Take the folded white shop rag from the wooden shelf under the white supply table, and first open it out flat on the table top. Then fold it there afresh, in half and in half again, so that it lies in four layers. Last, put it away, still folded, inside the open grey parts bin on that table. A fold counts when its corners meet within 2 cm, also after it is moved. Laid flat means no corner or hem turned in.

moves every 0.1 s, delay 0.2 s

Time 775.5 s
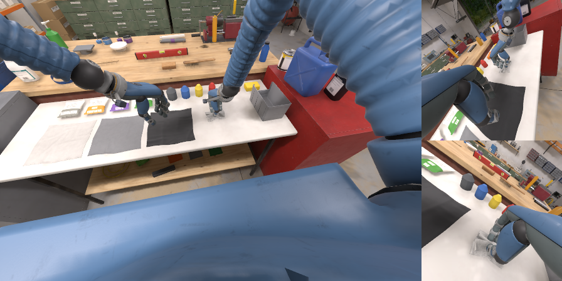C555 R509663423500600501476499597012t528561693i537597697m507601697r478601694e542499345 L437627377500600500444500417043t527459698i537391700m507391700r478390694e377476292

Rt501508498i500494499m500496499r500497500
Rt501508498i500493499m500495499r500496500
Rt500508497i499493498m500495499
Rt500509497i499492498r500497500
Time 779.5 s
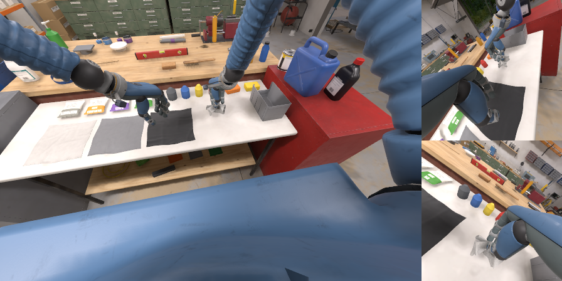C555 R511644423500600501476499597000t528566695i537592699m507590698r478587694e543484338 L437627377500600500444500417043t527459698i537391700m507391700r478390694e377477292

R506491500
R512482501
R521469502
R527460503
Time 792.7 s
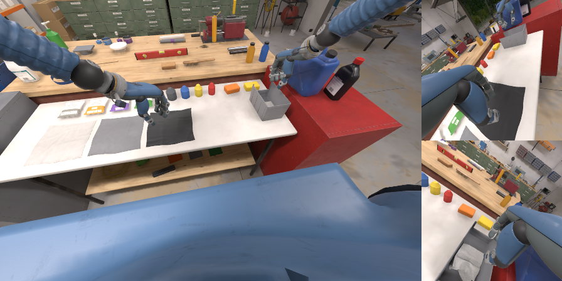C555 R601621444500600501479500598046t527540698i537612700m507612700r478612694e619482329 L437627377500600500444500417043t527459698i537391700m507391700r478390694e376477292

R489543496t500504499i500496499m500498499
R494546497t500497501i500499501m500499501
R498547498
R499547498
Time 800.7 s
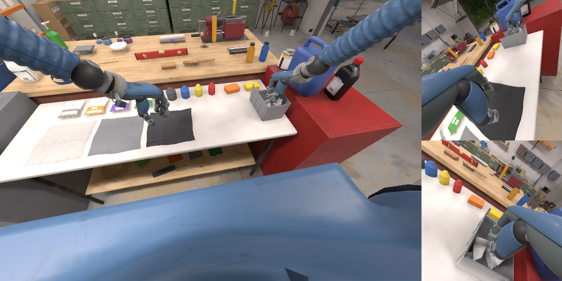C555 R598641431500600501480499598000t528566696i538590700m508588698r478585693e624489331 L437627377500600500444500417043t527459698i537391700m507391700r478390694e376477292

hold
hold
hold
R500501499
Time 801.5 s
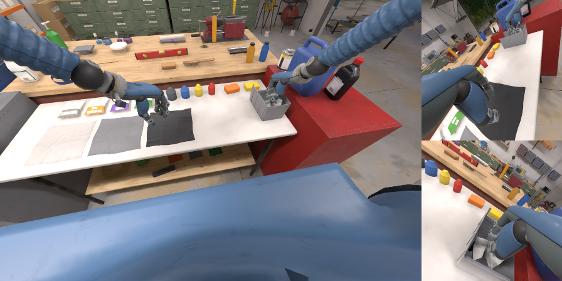C555 R598642431500600501480499598000t528566696i538590700m508588698r478585694e624489331 L437627377500600500444500417043t527459698i537391700m507391700r478390694e376477292

R497515511
R496513516
R495511520
R495510521
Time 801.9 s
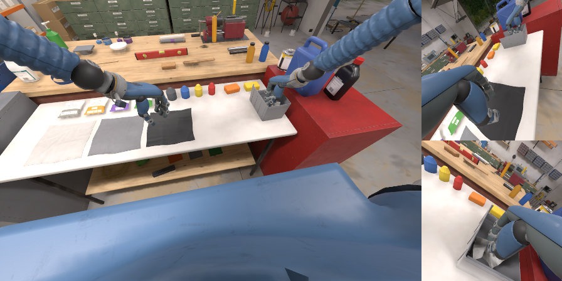C555 R598647432500600501479499598000t528566696i538590700m508588698r478585693e624494334 L437627377500600500444500417043t527459698i537391700m507391700r478390694e376477292

R495510522
R494509523
R494509523
R494509522
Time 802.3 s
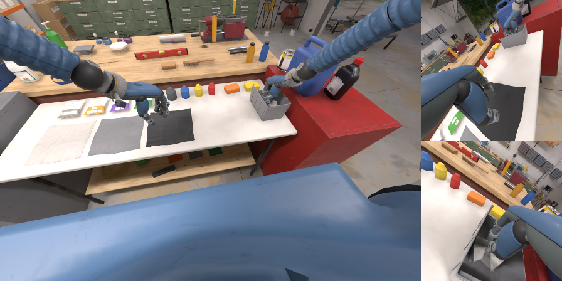C555 R597652440500600500479500598000t528566696i538590700m508588698r478585693e621501339 L437627377500600500444500417043t527459698i537391700m507391700r478390694e376477292

R495509521r500499500
R496508514
R498508507
R499507498
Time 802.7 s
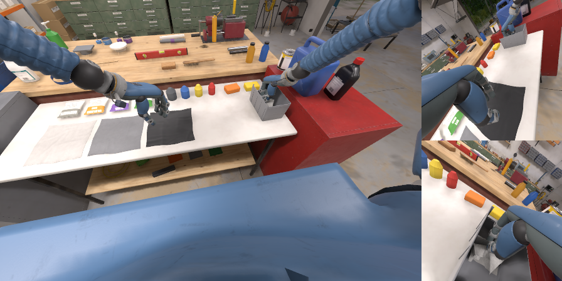C555 R595656448500600500479500598000t528566696i538590700m508588698r478585694e618508343 L437627377500600500444500417043t527459698i537391700m507391700r478390694e376477292

R500506494
R500504494
R500503496
hold
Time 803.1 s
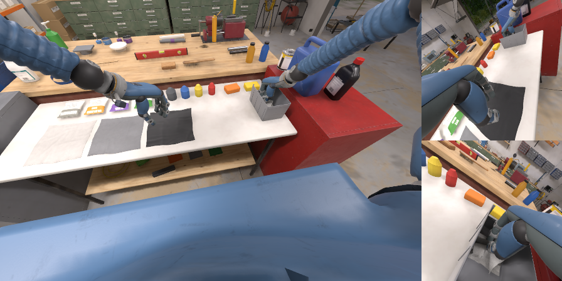C555 R595659448500600501480499598000t528566696i538590700m508588698r478584693e618511344 L437627377500600500444500417043t527459698i537391700m507391700r478390694e376477292

R500500498
hold
hold
hold
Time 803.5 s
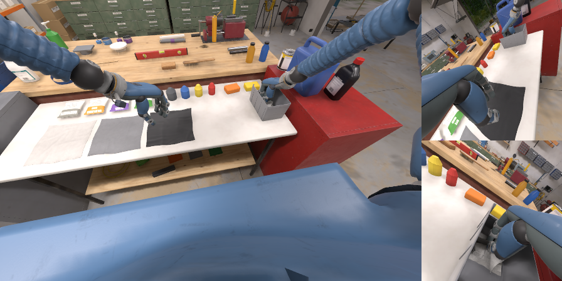C555 R595660448500600501480499598000t528566696i538590700m508588698r478584693e618512344 L437627377500600500444500417043t527459698i537391700m507391700r478390694e376477292

R499499499
R499501499
Rt500511496i499489496m500499499r499503500
Rt499499500i499497498m500503501r499507500
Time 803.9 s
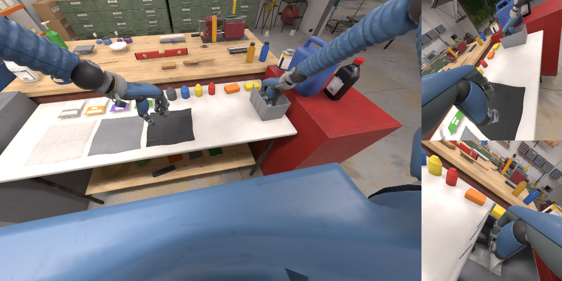C555 R595661448500600501480499598000t528566696i538590700m508588698r478584693e618512344 L437627377500600500444500417043t527459698i537391700m507391700r478390694e376477292

Rt499491502i499502500m500505502r500509500
R500499498t499489502i500503500m500505502r500507500
Rt499490502i500504500m499505501
Rt499490502i500506500m499506501r500504500
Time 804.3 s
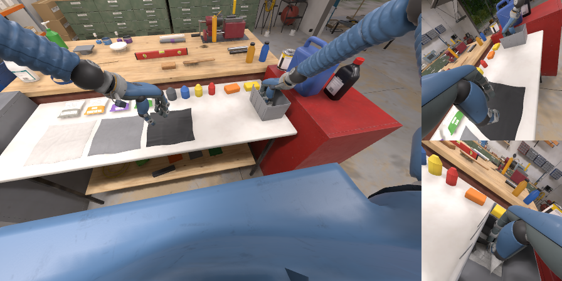C555 R595661448500600501480499598003t527562697i537591699m507591699r478592693e618512344 L437627377500600500444500417043t527459698i537391700m507391700r478390694e376477292

Rt500492501i500506500
Rt500491501i500507500m500505500r500504500
R500499497t500493500i500503500m500502499r500503500
Rt500492500i500503500m500503500r500505500
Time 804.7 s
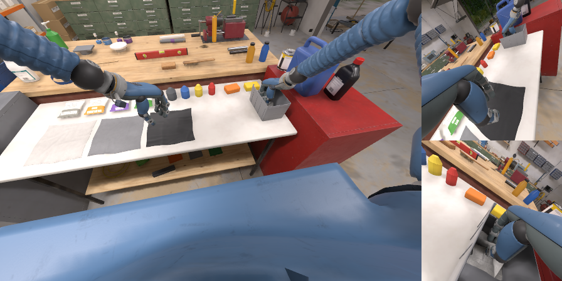C555 R595661448500600501480499598019t526552698i537597699m507597700r478596693e619512344 L437627377500600500444500417043t527459698i537391700m507391700r478390694e376477292

Rt501494500i500501500
R499499497t501493500i500503500m500504500r500505500
R499499497r500503500
Rt501494500i500504500m500505500r500504500
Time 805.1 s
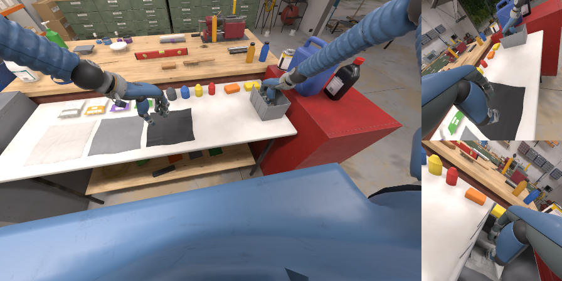C555 R595661448500600501480499598029t526545698i537601699m507600700r478602693e619512344 L437627377500600500444500417043t527459698i537391700m507391700r478390694e376477292

R500498497
Rt500494500i500505500m501506500r500504500
Rm501506500
R500499498t500495500i500505500m501507500r500505500
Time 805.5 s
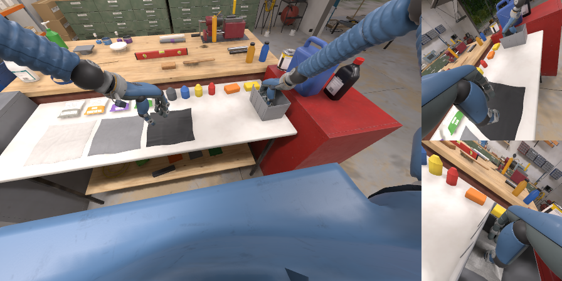C555 R595661447500600501480499598039t527540698i537604699m507605699r478606693e619512344 L437627377500600500444500417043t527459698i537391700m507391700r478390694e376477292

R499498498m500506500
Rt500495500i500505500m500507500r500505500
R499498497m500506501
Rt500494501i500505501m500508501r500504500
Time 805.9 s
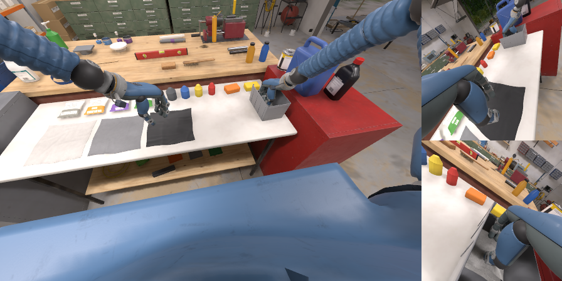C555 R595661447500600502480498598047t527537697i537609699m508611699r478611693e619512344 L437627377500600500444500417043t527459698i537391700m507391700r478390694e376477292

hold
R500498498i500502500
Rm499502500
Rt500499501m499500500
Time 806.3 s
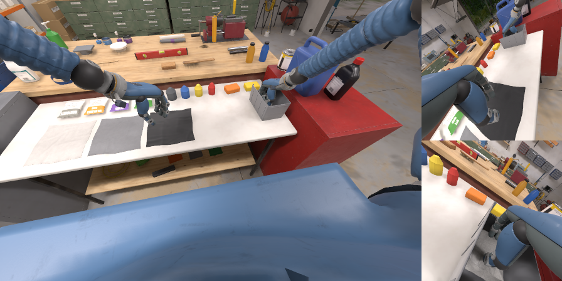C555 R595661447500600501480499598059t526532698i537614700m507619700r478615693e619512344 L437627377500600500444500417043t527459698i537391700m507391700r478390694e376477292

Rt500504500i500498500r500496500
Rt500508499i500496500m500498499
Rt501511498i500494499m501497499r500496500
Rm501497499r500498500
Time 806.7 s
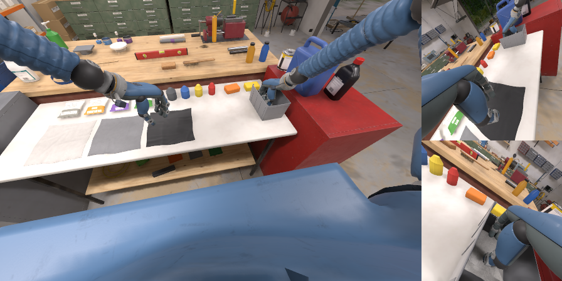C555 R595661447500600501480499598058t526533699i537614700m507619700r478614693e619512344 L437627377500600500444500417043t527459698i537391700m507391700r478390694e376477292

Rt500503500i500498500r500498500
Rt500499500m500499500
Ri500501501r500498500
Rm500499500r500498500
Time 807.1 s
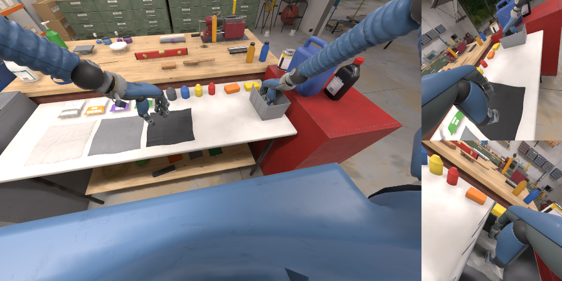C555 R595661446500600501480499598045t527541697i537609699m508616699r478610693e619512344 L437627377500600500444500417043t527459698i537391700m507391700r478390694e376477292

Rt500498500
Rt499498501
Rm500500501
Rt500498501
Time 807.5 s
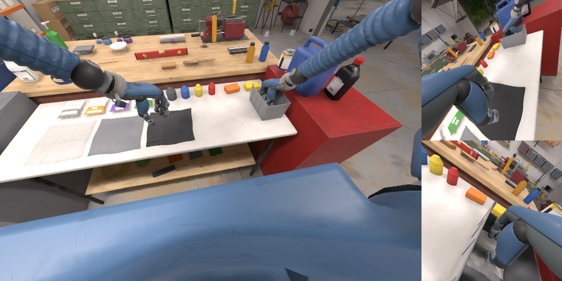C555 R595661447500600501480499598047t527540697i537610700m507615699r478608693e619512344 L437627377500600500444500417043t527459698i537391700m507391700r478390694e376477292

Rt500499500m500499500r500499500
R499495498
R499491498
R499485499500500500500
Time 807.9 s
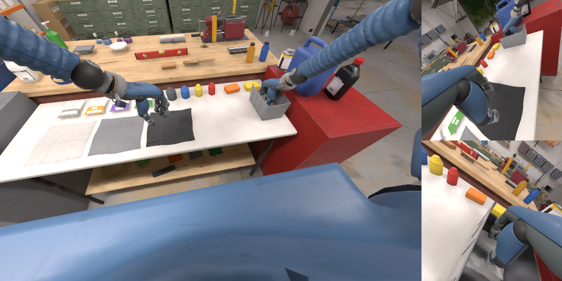C555 R595661447500600501480499598048t527539698i537610700m507615699r478608693e619512344 L437627377500600500444500417043t527459698i537391700m507391700r478390694e376477292

R499479499
R499468499499500500500t500499500i500501500r500502500
R499459498i500502500m500498500r500504500
R500450498r500506500
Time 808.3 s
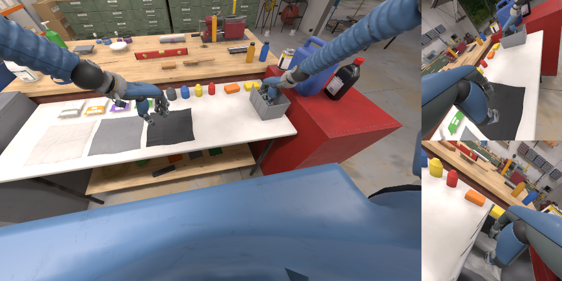C555 R595658446500600501480499598048t526538698i537610700m507615699r478607693e619509343 L437627377500600500444500417043t527459698i537391700m507391700r478390694e376477292

R500445497t500501500i499500500m500497500r500503500
R500443497t500502500i500498500m500501500
R501442497t500506499i500496499m500501500r500499500
R506446498t500501500i500499500m499500500
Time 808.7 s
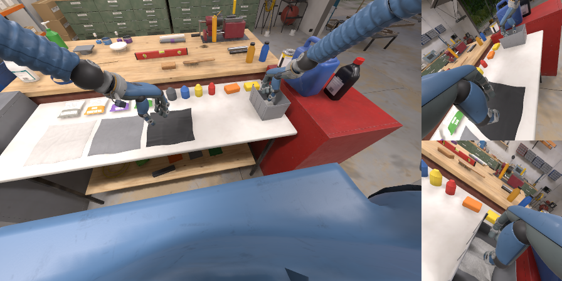C555 R595642446499600501480498598048t526538698i537611700m508612699r478612693e618498339 L437627377500600500444500417043t527459698i537391700m507391700r478390694e376477292

R512450500t500504500i500498500m500498500r500499500
R514461502t500498500i500501500m500501500
R514471502t500503500i500498500m500499500
R509483501t500498500i500502500m500498500
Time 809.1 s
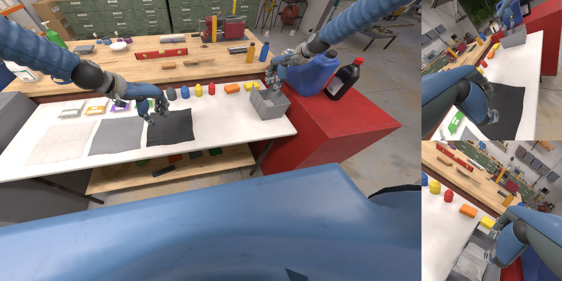C555 R598625446500600501480499598043t527542697i537608700m507612699r478611693e617486333 L437627377500600500444500417043t527459698i537391700m507391700r478390694e376477292

hold
hold
hold
hold
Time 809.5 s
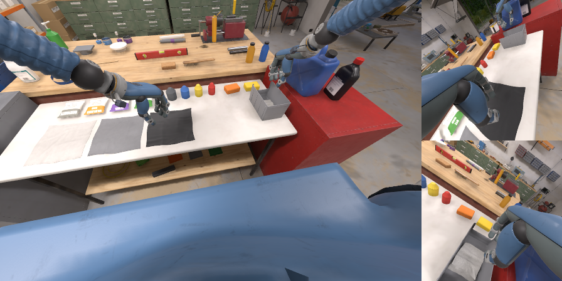C555 R601619447499600500480500598044t526541697i537610699m507611699r478611693e619483330 L437627377500600500444500417043t527459698i537391700m507391700r478390694e376477292

hold
hold
R499498498
hold
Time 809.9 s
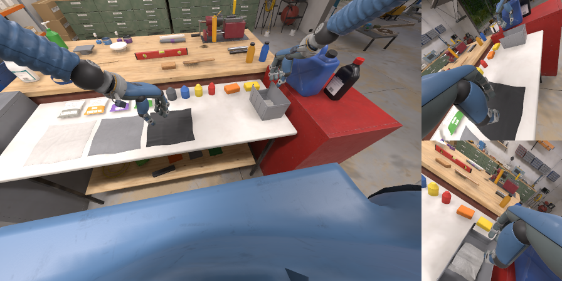C555 R601619447500600500480500598045t526540697i537610699m507610699r478611693e618483330 L437627377500600500444500417043t527459698i537391700m507391700r478390694e376477292

hold
hold
R502498490
R504499480
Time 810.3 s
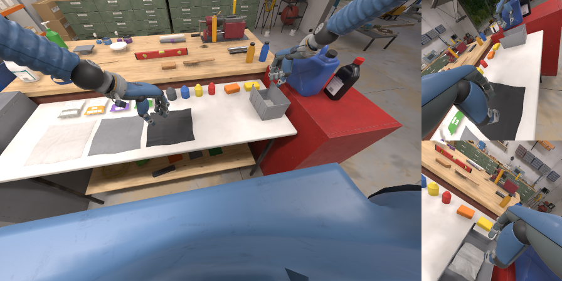C555 R601619447500600500480500598045t526540697i537610699m507610699r478611693e618483330 L437627377500600500444500417043t527459698i537391700m507391700r478390694e376477292

R508500466
R510500455
R512501449
R512502448499499500500
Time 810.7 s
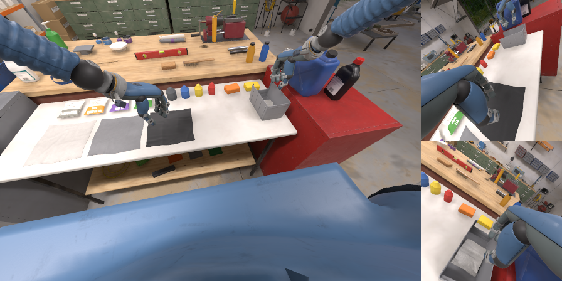C555 R603620440500600501480499598045t526540697i537610699m507610699r478611693e620480327 L437627377500600500444500417043t527459698i537391700m507391700r478390694e376477292

R510502455
R507501464
R504500478
hold
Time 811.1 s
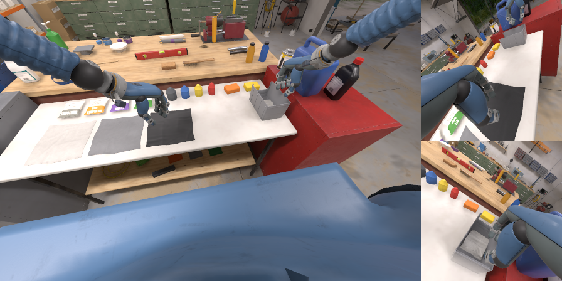C555 R606621425500600502479498598045t526540697i537610699m507610699r478611693e628475318 L436627377500600500444500417043t527459698i537391700m507391700r478390694e376477292

hold
hold
hold
hold
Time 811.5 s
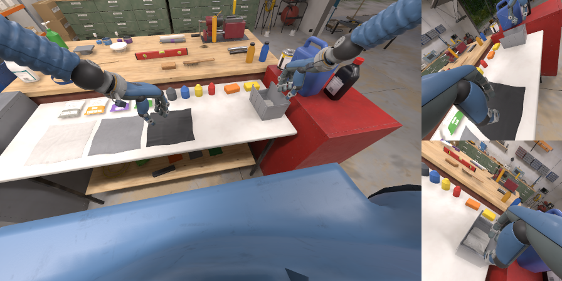C555 R607621421500600501479499598045t526540697i537610699m507610699r478611693e630474315 L436627377500600500444500417043t527459698i537391700m507391700r478390694e376477292

R496498503501497498500t500497500i500503500m500503500r500503500
R493498510503493496500t500494500i500505500m500505500r500505500
R487499519505488493500t500492500i500508500m500508500r500508500
R483499526506484490500t500496500i500504500m500504500r500504500
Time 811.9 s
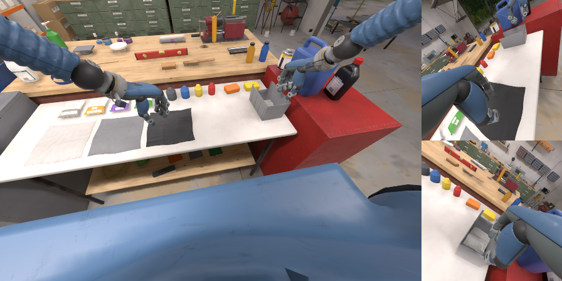C555 R607621421501600501477499597048t526538697i537612699m507612699r478613693e629474316 L436627377500600500444500417043t527459698i537391700m507391700r478390694e376477292

R480499530508481489500t500491500i500509500m500509500r500509500
R479500531508481488500t500496500i500504500m500504500r500504500
R482503528509481489500t500489500i500511500m500511500r500511500
R484509525509482490500t500491500
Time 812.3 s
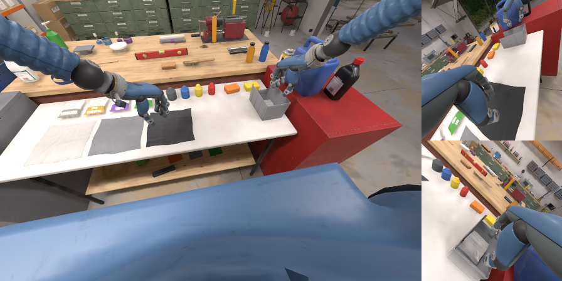C555 R602622431511599508460497591065t526530697i537621700m507621699r478621693e627477320 L436627377500600500444500417043t527459698i537391700m507391700r478390694e376477292

R490521520507486493500
R496534516
R502545510
R505550507
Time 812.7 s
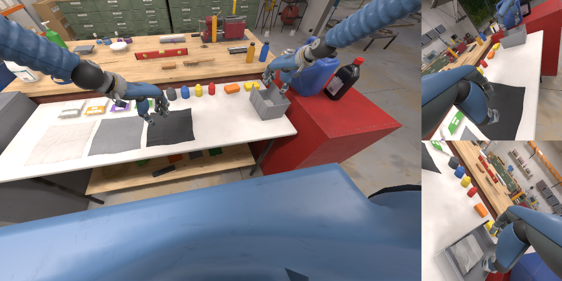C555 R598626440520596518442496582083t526520697i537629700m507629699r478630693e626483326 L437627377500600500444500417043t527459698i537391700m507391700r478390694e376477292

R506551504
R506550502
R506544501
R505536501
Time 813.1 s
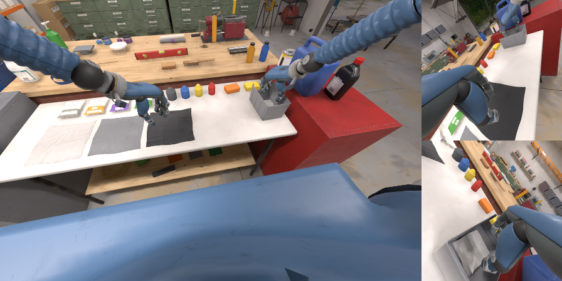C555 R600643443520596519441496581084t526520697i537629700m507629699r478630693e627497333 L437627377500600500444500417043t527459698i537391700m507391700r478390694e376477292

R504526500
R504519499
R503513497
R504509496
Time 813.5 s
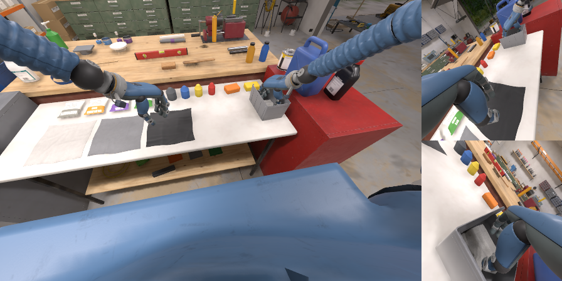C555 R601654444520596519441496581084t526520697i537629700m507629699r478630693e630508336 L437627377500600500444500417043t527459698i537391700m507391700r478390694e376477292

R504507496
R504505496
R503504496
hold
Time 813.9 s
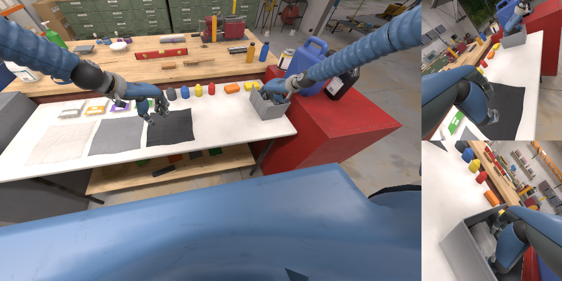C555 R603659443519596520441495581084t526520697i537629700m507629699r478630693e632512337 L437627377500600500444500417043t527459698i537391700m507391700r478390694e376477292

hold
R500499498
hold
Rt501500501
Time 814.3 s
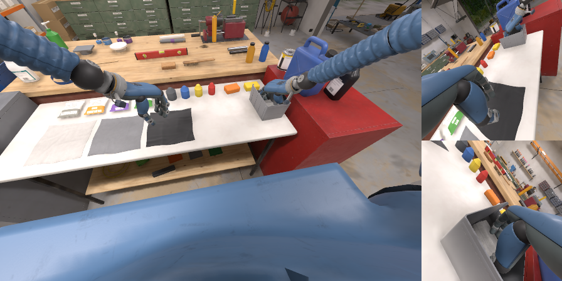C555 R603661443519596520441495581084t526520697i537629700m507629699r478630693e633514336 L436627377500600500444500417043t527459698i537391700m507391700r478390694e376477292

hold
hold
R499496498
R499494499
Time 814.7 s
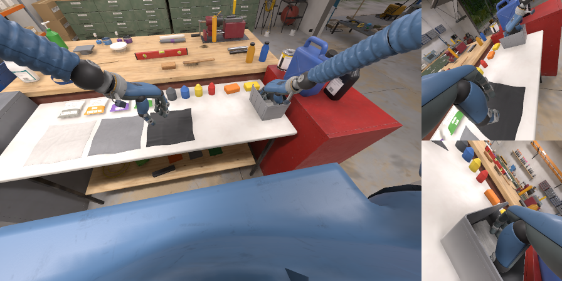C555 R604661443519596520441495581083t526520698i537629700m507629699r478630693e633514336 L437627377500600500444500417043t527459698i537391700m507391700r478390694e376477292

R498489499
R497485500
R494477500
R491470501
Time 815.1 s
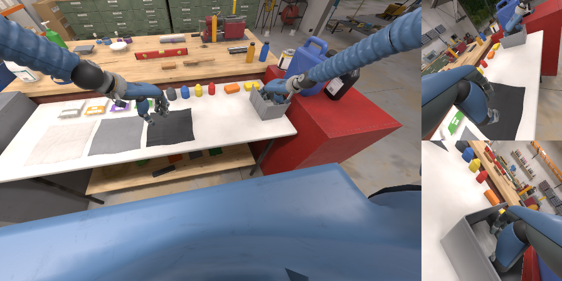C555 R604659443519596520441495581084t527520698i537629700m507629699r478630693e633513336 L437627377500600500444500417043t527459698i537391700m507391700r478390694e376477292

R489461500
R489454498
R490447497
R492444494
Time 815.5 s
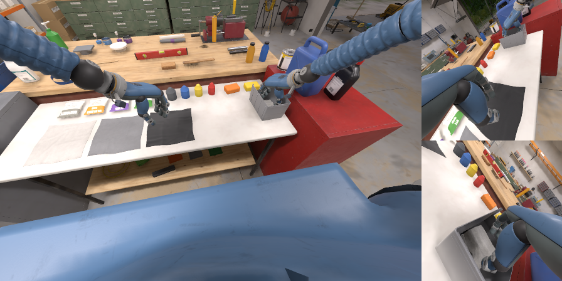C555 R601650443519596521441494581084t527520698i537629700m507629699r478630693e631506335 L436627377500600500444500417043t527459698i537391700m507391700r478390694e376477292

R493443491
R496446487499502500500t500504499i500496500m500496500r500496500
R501457483496507503500i500495500r500495500
R507470479494513507500t500508499i500491500m500492500r500491500
